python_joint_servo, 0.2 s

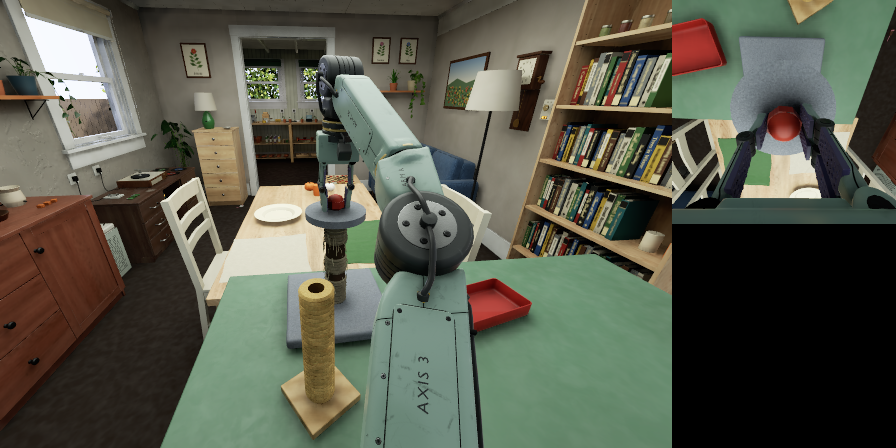R joints 10 121 -81 38 -75 116 -166, 820 135 309, 5 4 -100, -35 94 2, 39. Torso joints 609. Base. Camera 247 18 521, 89 18 -42, 20 -98 0
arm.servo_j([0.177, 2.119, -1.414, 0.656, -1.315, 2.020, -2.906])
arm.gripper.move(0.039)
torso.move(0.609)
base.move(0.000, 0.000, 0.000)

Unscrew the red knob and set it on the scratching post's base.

arm.servo_j([0.178, 2.124, -1.417, 0.658, -1.313, 2.021, -2.844])
arm.gripper.move(0.051)
